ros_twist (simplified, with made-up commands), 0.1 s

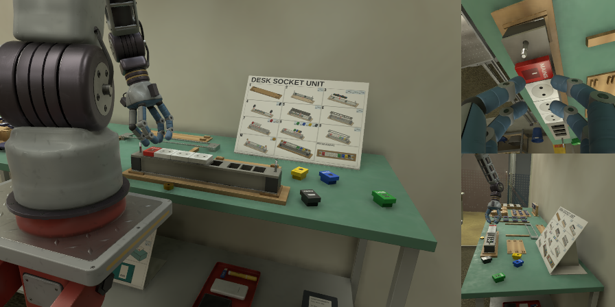R 626 45 111, -9 -37 -93, 97 -25 0, 30, tips 18 -22 147, 18 24 146, -18 23 147, -18 -22 147. Base. Camera -65 -368 322, 91 27 -30, 30 -95 4

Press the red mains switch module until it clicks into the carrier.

twist: {linear: {x: -0.007, y: 0.012, z: 0.006}, angular: {x: 0.31, y: -0.18, z: -1.23}}
gripper: {position: 0.010}
thumb: {thumb_x: 0.000, thumb_y: 0.034, thumb_z: 0.000}
index: {index_x: 0.000, index_y: -0.032, index_z: 0.001}
middle: {middle_x: 0.000, middle_y: -0.033, middle_z: 0.001}
ring: {ring_x: 0.000, ring_y: 0.036, ring_z: 0.001}
cmd_vel: {linear: {x: 0.000, y: 0.000}, angular: {z: 0.00}}
